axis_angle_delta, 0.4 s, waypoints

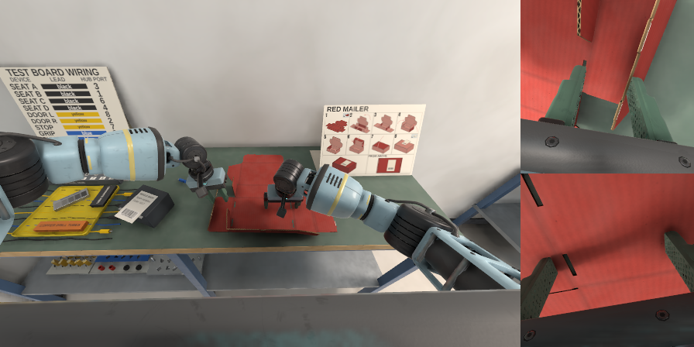R 502 -91 16, 20 0 -98, 1 100 0, 104. L 489 134 81, 0 -21 -98, 3 98 -21, 41. Base. Head -1 45. Camera 94 -2 590, 71 -2 -70, -2 -100 0

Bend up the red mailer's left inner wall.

right position: -0.2 -0.1 -1.6; rotation: 0.33 0.94 -0.03 1.4; gripper: 10.4
left position: 0.1 -2.4 -5.9; rotation: -1.00 0.02 0.00 1.5; gripper: 4.5
base: 0.0 0.0 0.0
head: -0.1 0.0
